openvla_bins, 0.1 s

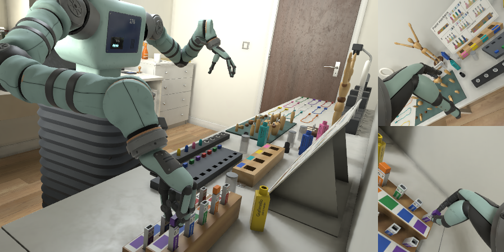R -23 149 457, -7 96 28, 79 22 -57, 4, tips 13 28 105, 14 50 105, 5 38 53. L 137 -228 1225, -10 95 29, -91 -21 36, 81, tips 13 10 103, 18 -89 104, 3 -90 105. Base. Camera 396, 10 -95 -29

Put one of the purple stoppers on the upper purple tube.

128 128 128 128 128 128 33 128 127 128 128 129 128 128 128 130 128 128 128 128 128 128 255 128 128 128 128 128 128 128 128 128 128 128 128
